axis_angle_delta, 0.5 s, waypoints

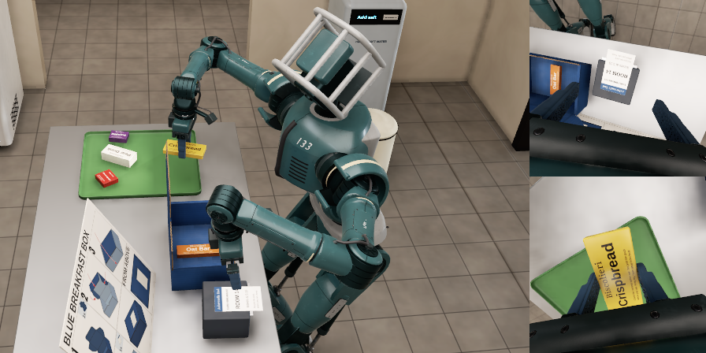R 350 -257 966, 0 0 -100, 49 87 0, 54. L 400 331 1084, -19 -12 -97, 26 95 -17, 110. Base. Camera 782 1298 2171, -32 -71 -63, -93 36 7

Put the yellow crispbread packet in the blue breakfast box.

right position: 0.9 19.1 1.5; rotation: 0.05 0.02 1.00 8.3; gripper: 4.4
left position: 0.0 0.0 0.0; rotation: -0.87 -0.49 0.00 0.1
base: 0.0 0.0 0.0
